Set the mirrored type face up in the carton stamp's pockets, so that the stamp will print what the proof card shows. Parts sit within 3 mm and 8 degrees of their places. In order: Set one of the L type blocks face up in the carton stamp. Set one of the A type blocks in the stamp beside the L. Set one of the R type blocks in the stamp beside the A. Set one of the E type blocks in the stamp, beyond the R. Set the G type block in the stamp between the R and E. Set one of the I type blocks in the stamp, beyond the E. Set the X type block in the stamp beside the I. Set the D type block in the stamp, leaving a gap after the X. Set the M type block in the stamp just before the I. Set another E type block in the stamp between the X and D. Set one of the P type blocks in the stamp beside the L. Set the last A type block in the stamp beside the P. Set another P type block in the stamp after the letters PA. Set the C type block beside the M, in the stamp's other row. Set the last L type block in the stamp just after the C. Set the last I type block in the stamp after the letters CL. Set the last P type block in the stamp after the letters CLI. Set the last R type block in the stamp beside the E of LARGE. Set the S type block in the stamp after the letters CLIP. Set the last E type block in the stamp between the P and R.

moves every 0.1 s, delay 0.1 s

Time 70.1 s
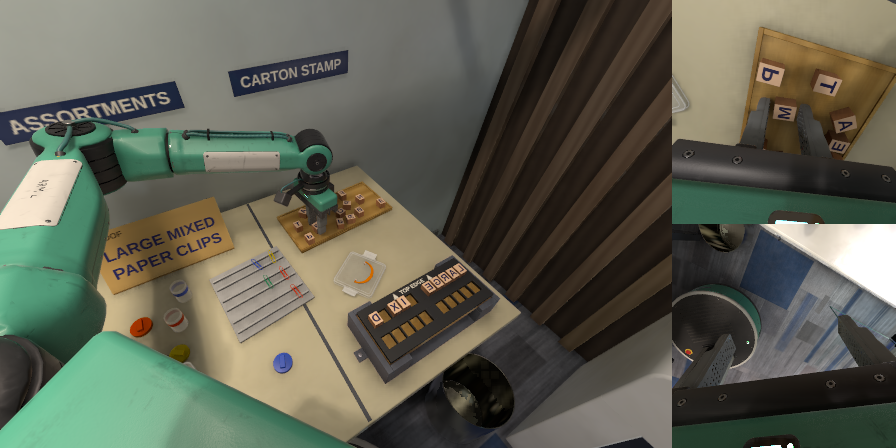C545 R652562252500600500593500463110e631506161 L487631381500600500437500578021e402560349 E522545

hold
L500497499
L500488499
L500478499500499500500
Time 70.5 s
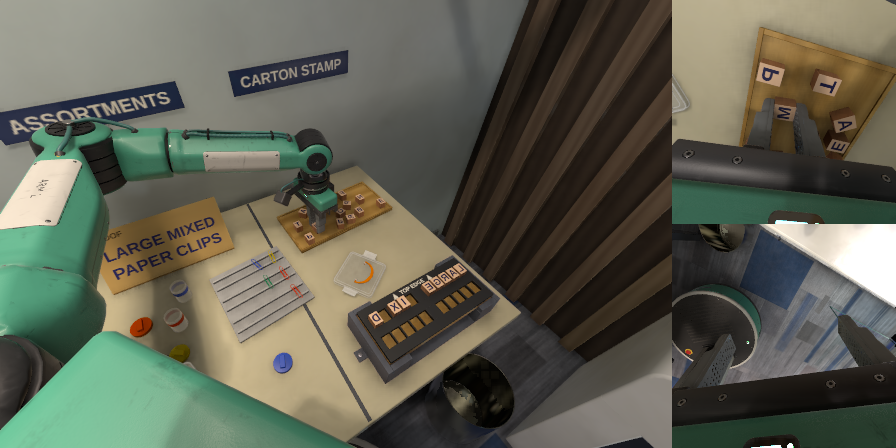C545 R652562252500600500593500463110e631506161 L488629381500600500437500578021e402559349 E522545

L502473496500493500500
L506474491500485500500
L513476484500473500500
L519479476500462500500e511491506
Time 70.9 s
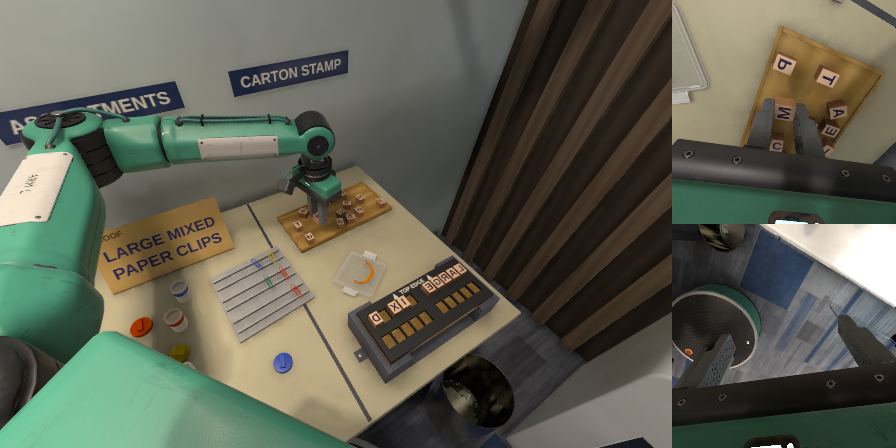C545 R652562252500600500593500463110e631506161 L491618378500600500421500562021e403556349 E522545

L523481470500456500500e514491506
L525484468500453500500e517493507
L526488467499451500500e522493508
L527490467499450500500
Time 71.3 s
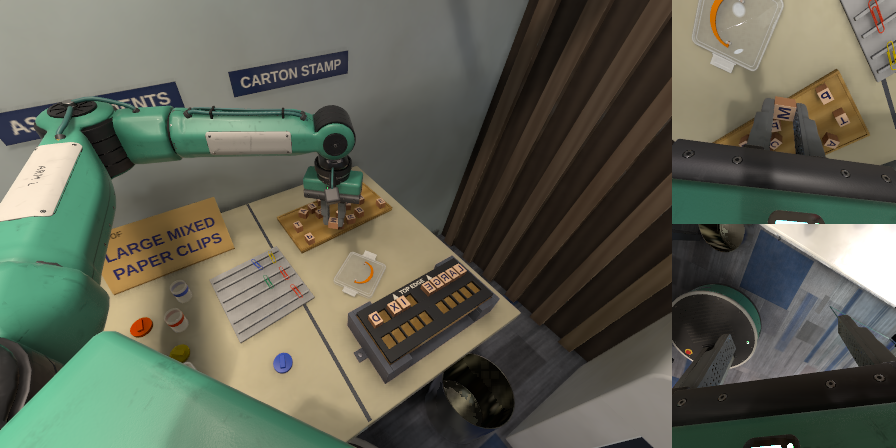C545 R652562252500600500593500463110e631506161 L501611365500600500400500499021e410552352 E522545

L527492466500451500500
L527494466500451499500
L526495467500451499500e528497507
L527496466499450500500e532495507
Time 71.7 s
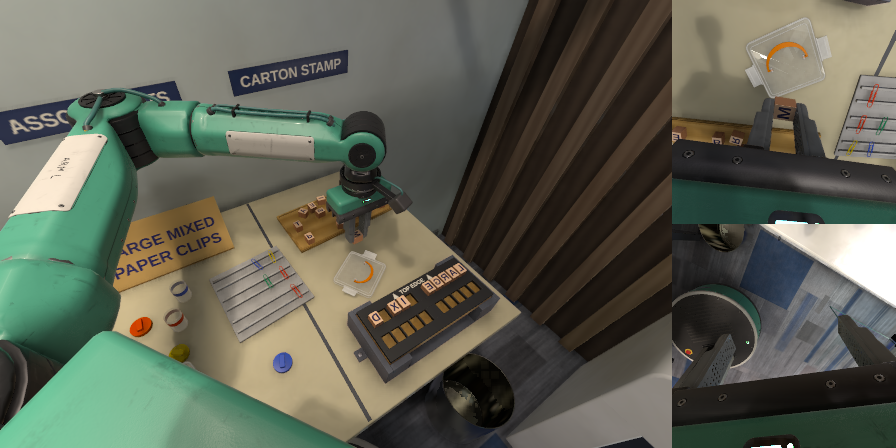C545 R652562252500600500593500463110e631506161 L513609351500600500425500434021e421551355 E522545

L527497466499450500500e534494506
L527498466500451500500
L526499466500451500500
L526501467500451499500
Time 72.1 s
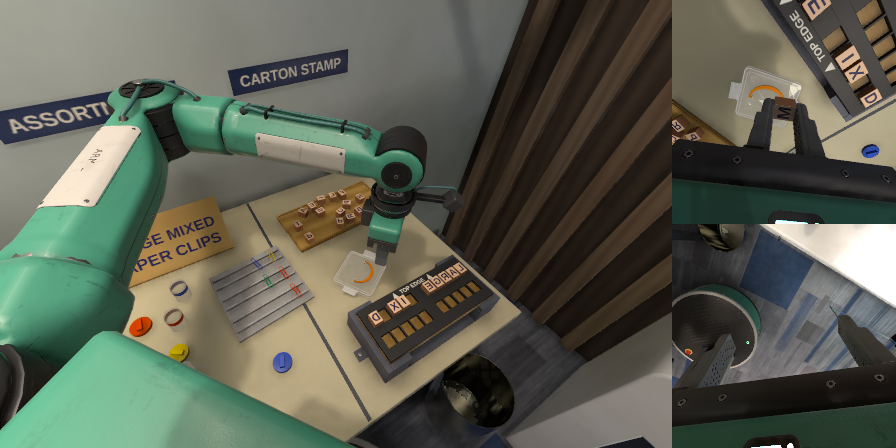C545 R652562252499600500593500463110e631506161 L525608337500600501487501401021e435548358 E522545

L524503469499454499500
L521504473499458499500e531500500
L515505480500469500500
L509506487500481500500
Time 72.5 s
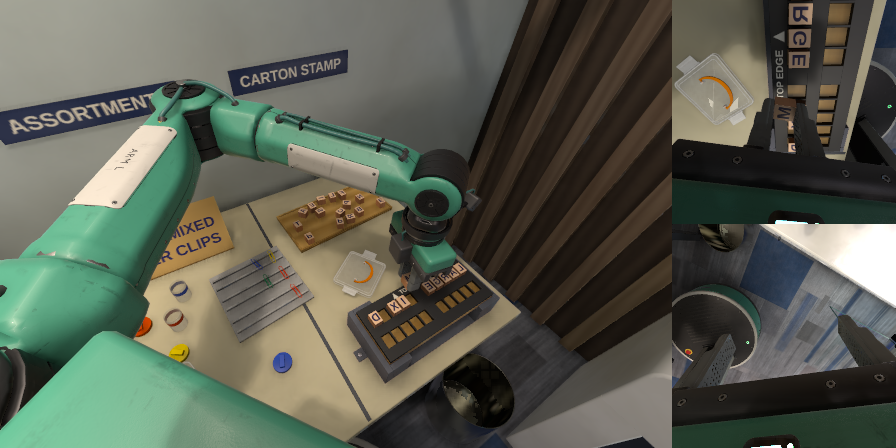C545 R651562252500600500593500463110e631506161 L535610326500600501544501410021e448549358 E522545

L503505494500491500500
L500501499500497499500
L499499500
hold
